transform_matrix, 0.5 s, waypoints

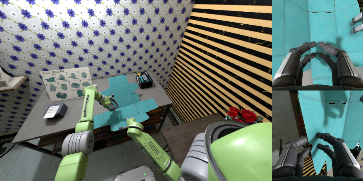R 449 -74 828, 59 0 -81, 81 0 59, 2, tips 18 -14 145, 18 4 143, -18 6 144, -18 -10 146. L 598 22 880, 1 -51 -86, -100 1 -2, 6, tips 18 11 146, 18 -11 147, -18 -11 147, -18 11 147. Base. Camera 110 -23 1524, 69 -20 -70, -28 -96 0
right matrix: 0.004 0.808 0.590 0.449 1.000 -0.005 0.000 -0.074 0.003 0.590 -0.808 0.828; gripper: 0.002; thumb: 0.018 -0.014 0.145; index: 0.018 0.004 0.143; middle: -0.018 0.006 0.144; ring: -0.018 -0.010 0.146
left matrix: -0.021 -1.000 0.011 0.598 -0.862 0.012 -0.507 0.022 0.506 -0.020 -0.862 0.880; gripper: 0.006; thumb: 0.018 0.011 0.146; index: 0.018 -0.011 0.147; middle: -0.018 -0.011 0.147; ring: -0.018 0.011 0.147
base: 0.000 0.000 0.000

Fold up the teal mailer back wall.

right matrix: 0.003 0.820 0.573 0.445 1.000 -0.001 -0.004 -0.074 -0.002 0.573 -0.820 0.809; gripper: 0.000; thumb: 0.018 -0.003 0.140; index: 0.018 -0.014 0.133; middle: -0.018 -0.013 0.134; ring: -0.018 0.014 0.132
left matrix: -0.005 -1.000 -0.010 0.600 -0.867 0.009 -0.498 -0.005 0.498 0.006 -0.867 0.853; gripper: 0.007; thumb: 0.018 0.011 0.147
